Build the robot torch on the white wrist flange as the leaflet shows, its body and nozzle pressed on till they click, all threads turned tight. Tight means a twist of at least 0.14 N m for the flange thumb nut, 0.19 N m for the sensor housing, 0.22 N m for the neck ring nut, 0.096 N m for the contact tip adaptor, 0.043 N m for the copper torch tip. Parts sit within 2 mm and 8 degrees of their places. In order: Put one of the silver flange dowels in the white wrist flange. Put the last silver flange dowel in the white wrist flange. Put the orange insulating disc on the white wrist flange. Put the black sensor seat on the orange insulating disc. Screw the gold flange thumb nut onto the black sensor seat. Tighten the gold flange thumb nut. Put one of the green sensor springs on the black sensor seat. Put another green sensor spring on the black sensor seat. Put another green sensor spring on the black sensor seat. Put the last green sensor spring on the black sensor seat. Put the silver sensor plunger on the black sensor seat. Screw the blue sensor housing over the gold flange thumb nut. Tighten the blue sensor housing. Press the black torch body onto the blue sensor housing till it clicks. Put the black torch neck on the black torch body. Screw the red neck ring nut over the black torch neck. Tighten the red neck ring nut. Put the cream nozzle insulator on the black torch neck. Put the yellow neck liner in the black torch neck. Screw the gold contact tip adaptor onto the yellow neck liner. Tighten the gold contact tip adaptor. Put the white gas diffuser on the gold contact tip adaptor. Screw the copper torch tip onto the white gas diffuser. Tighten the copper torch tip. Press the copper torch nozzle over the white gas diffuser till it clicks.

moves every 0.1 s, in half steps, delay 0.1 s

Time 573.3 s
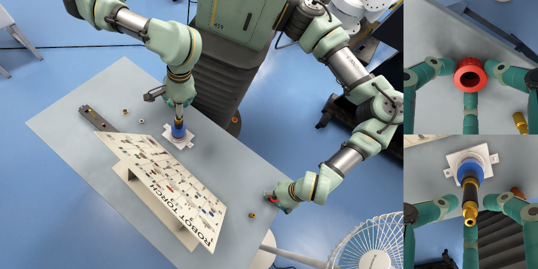C565 R495633333500600500491500600035t500474646i522513646m478512646e437579373 L590686270500600500538501407036t500526647i523486647m478487647e634599318

R415484547500502500500 Lt500497499i497502499m504503498
R397522558500504500500 Lt500492496i489507495m512507494
R389552559 Lt500486494i482510491m518511490
R389568559500504500500 Lt500485493i481511490m519511490
R390578557
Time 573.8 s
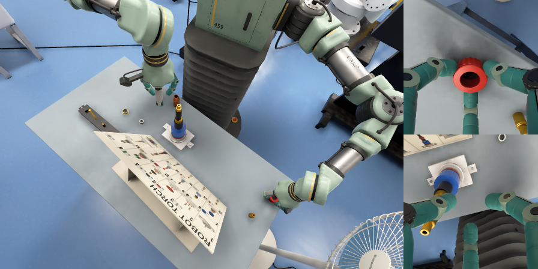C565 R480631340500600500493500600038t500473646i523514647m476513646e425576385 L590686270500600500538501407033t500524646i522487646m480488646e634599318

R392584556500504500500
R394590552
R398594550500504502500
R401600545
R405604543500504502500
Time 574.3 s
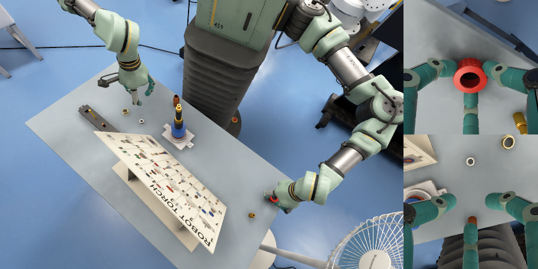C565 R458650351500600500495500600038t500473646i523514647m476513646e412586402 L590686270500600500538500407032t500523646i521487646m479489646e634599318

R410606536500504500500
R415608531
R427604526
R440598520500502500500
R455584512
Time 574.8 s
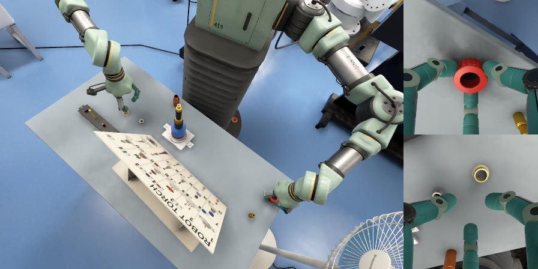C565 R442670357500600500497500600038t500473646i523514647m476514646e406597416 L590686270500600500538500407032t500523646i521487646m479489646e634599318

R469570506
R482546504498502502500
hold
R498508502
hold
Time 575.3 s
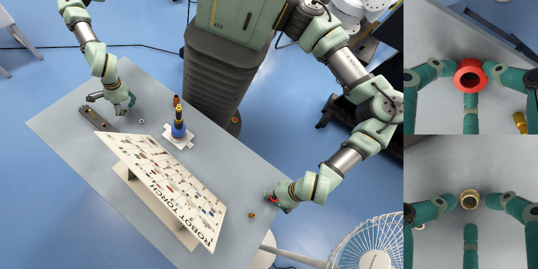C565 R436681358500600500498500600038t500473646i523514647m476514646e406604419 L590686270500600500538500407032t500523646i521487646m479489646e634599318

hold
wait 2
Li483511491m519509490
R502496500
Lt500488495i486510493m517508492
Lt500491496i489508495m513507494
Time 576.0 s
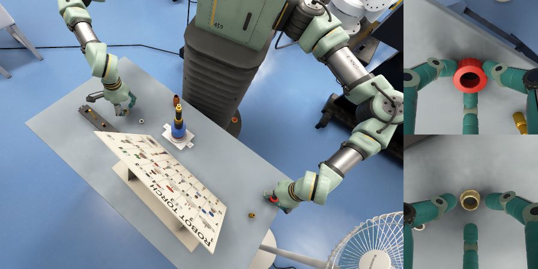C565 R436682358500600500499500600038t500473646i523514647m476514646e406604419 L590686270500600500538500407032t500523646i521487646m480488646e634599318

hold
Li488507495
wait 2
L497478506500498500500
L492456515500494500500
L478428533500486500500
